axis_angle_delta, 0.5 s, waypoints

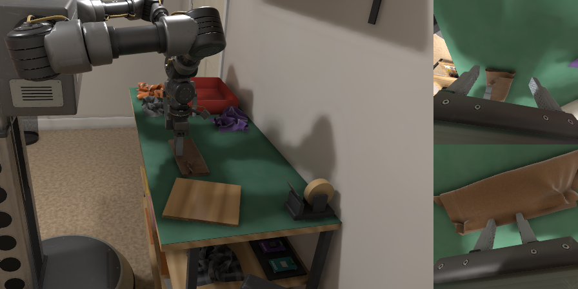R 433 -34 31, 0 1 -100, -2 -100 -1, 40. L 472 143 86, -1 -38 -93, 100 -3 0, 96. Base. Camera 212 -1134 608, 28 85 -44, 96 -27 8

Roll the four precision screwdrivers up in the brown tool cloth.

right position: 2.3 0.0 -0.3; rotation: -0.82 0.57 0.05 0.1
left position: 0.0 0.0 0.0
base: 0.0 0.0 0.0
